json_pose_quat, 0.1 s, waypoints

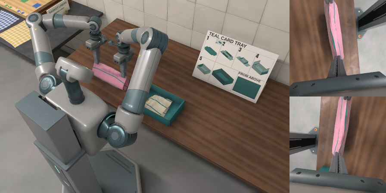R 448 98 109, -17 -1 -99, 98 5 -17, 2. L 439 313 109, -17 -1 -99, -98 -5 17, 2. Base. Camera -333 -737 1257, 48 42 -77, 62 -78 -4
{"right": {"position": [0.448, 0.098, 0.109], "rotation": [0.056, -0.687, -0.722, 0.062], "gripper": 0.002}, "left": {"position": [0.439, 0.313, 0.109], "rotation": [0.064, 0.722, -0.686, -0.058], "gripper": 0.002}, "base": [0.000, 0.000, 0.000]}

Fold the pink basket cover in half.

{"right": {"position": [0.476, 0.100, 0.088], "rotation": [0.111, -0.680, -0.715, 0.115], "gripper": 0.005}, "left": {"position": [0.467, 0.315, 0.088], "rotation": [0.087, 0.720, -0.684, -0.083], "gripper": 0.001}, "base": [0.000, -0.001, 0.001]}
